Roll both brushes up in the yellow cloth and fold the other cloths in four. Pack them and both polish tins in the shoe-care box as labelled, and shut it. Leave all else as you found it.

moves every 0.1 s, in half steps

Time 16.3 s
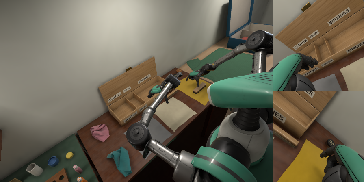C541 R590700483498600503438496578066t515492624i515602625m506543575r490540566l478539560e641592416 L513665414500600500571500430096t515512623i521394624m504394625r487393622l472396602e482633328

R444494485507500506500t500507502i500491502m500500498r500500499l501501499
R440494484507500506500t500503500i500497500m500500499r500500499l501500500e470494505
R438494484507500506500t500503499i500498499r500500501e476498507
R436492485507500506500t500501499i500500499m500500501r500500501e480502508
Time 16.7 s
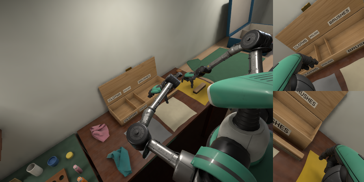C541 R579699480494600507439491578057t515497625i515595626m506543573r490540566l479539559e634590417 L513665414500600500571500430096t515512623i521394624m504394625r487393622l472396602e482633328

R436492485509500506500t500503500i500497500e482504508
R438494486509500506500t500505500i500495500e485510511
R440494484507500506500t500508500e491512512
R445494488506500508500t500504500i500496500
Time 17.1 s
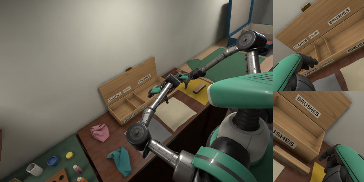C541 R565698477490599513439484578050t515502625i515591625m506543574r490540566l479539560e631592419 L513665414500600500571500430096t515512623i521394624m504394625r487393622l472396602e482633328

R449494488506500508500t500504500i500496500e497518514
R455496492507500506500t500504500i500495500e494520515
R459496493505500503500t500507500i500496500e501520515
R468496497505500503500t500504500i500495500
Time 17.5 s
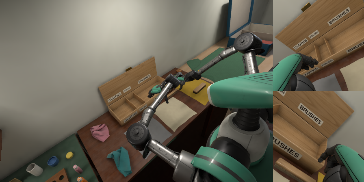C541 R556697475487598517440479577043t515506625i515586625m506543574r490540566l479539560e630595422 L513665414500600500571500430096t515512623i521394624m504394625r487393622l472396602e482633328

R476500499503500505500t500504500i500495500
R484502500503500505500t500503500i500495500
R487506501503500503500t500506500i500495500
R489514502t500503500i500495500
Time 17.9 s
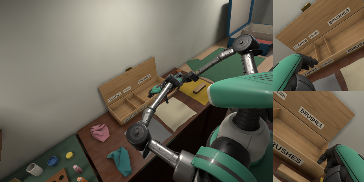C541 R551698475485597519440475576036t515511625i515581626m506543574r490540566l479539560e630598424 L513665414500600500571500430096t515512623i521394624m504394625r487393622l472396602e482633328

R491520502502500502500t500505500i500495500
R493524503502500502500i500495500
R493524503t500504500i500495500
R494520501502500500500t500504500
